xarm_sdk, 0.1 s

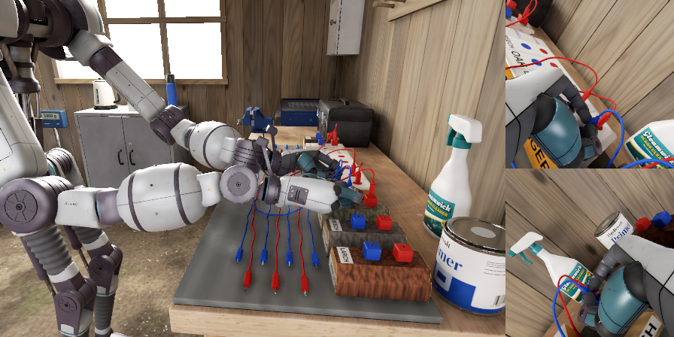R 903 -234 100, 77 60 -21, 61 -79 1, 0, tips 29 46 134, 27 71 136, 9 56 78. L 904 -109 82, 82 -44 -35, -48 -88 -1, 0, tips 28 -46 134, 27 -71 137, 8 -56 78. Base. Camera 741 -882 377, -9 94 -33, 100 9 0
right.set_servo_cartesian([903.2, -233.6, 100.3, 178.1, -77.7, 39.7])
right.set_gripper_position(0)
right.move_thumb(28.7, 46.4, 134.2)
right.move_index(26.9, 71.1, 136.5)
right.move_middle(8.6, 55.9, 78.2)
left.set_servo_cartesian([903.8, -109.4, 81.9, -178.6, -69.4, -29.8])
left.set_gripper_position(0)
left.move_thumb(28.5, -45.9, 134.1)
left.move_index(27.5, -70.8, 136.5)
left.move_middle(8.5, -56.4, 77.8)
base.move(0.0, 0.0, 0.0)

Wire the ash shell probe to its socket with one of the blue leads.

right.set_servo_cartesian([904.2, -235.5, 99.3, 179.5, -77.5, 38.2])
right.move_thumb(28.1, 68.0, 120.2)
right.move_index(31.8, 49.8, 121.9)
right.move_middle(8.6, 55.9, 78.8)
left.set_servo_cartesian([903.7, -108.5, 81.1, -180.7, -69.9, -27.8])
left.move_thumb(27.4, -68.7, 119.3)
left.move_index(31.9, -48.7, 120.7)
left.move_middle(8.9, -56.5, 78.0)
base.move(-0.2, 0.0, 0.0)
